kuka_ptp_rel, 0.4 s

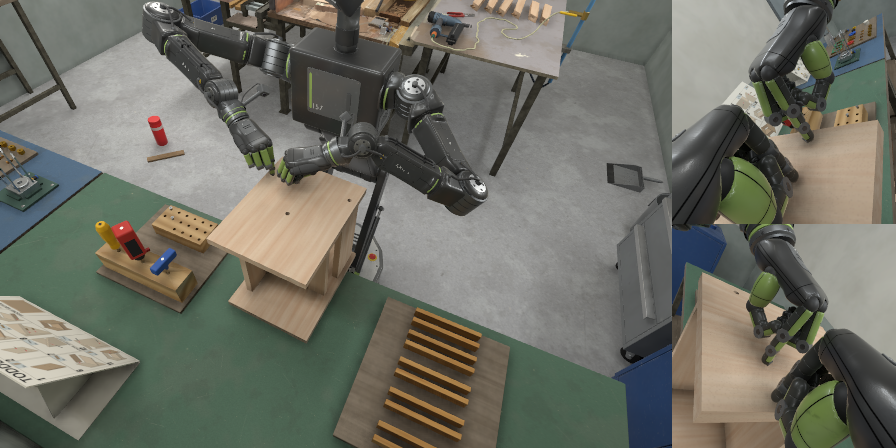R joints 124 52 -119 129 90 -18 22, 396 -37 1117, 13 36 -92, 46 80 38, 0, tips 21 44 80, 17 50 125, 6 44 74, -10 40 66, -23 38 60. L joints 68 46 -53 127 76 -58 19, 404 21 1117, 12 -36 -93, -48 79 -37, 0, tips 21 -44 80, 18 -45 123, 6 -44 74, -10 -40 67, -22 -39 59. Torso joints 452. Base. Camera 995 378 1778, -60 -22 -77, -41 91 6

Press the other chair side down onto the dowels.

R: PTP_REL {A1 -6.24, A2 -2.39, A3 7.46, A4 -11.89, A5 18.71, A6 -5.65, A7 -20.83}
R: SET_index({index_x 0.1, index_y -1.2, index_z -1.1})
L: PTP_REL {A1 3.11, A2 -4.48, A3 -0.14, A4 -10.85, A5 4.31, A6 -1.18, A7 -7.21}
L: SET_index({index_x -0.5, index_y -1.8, index_z 1.6})
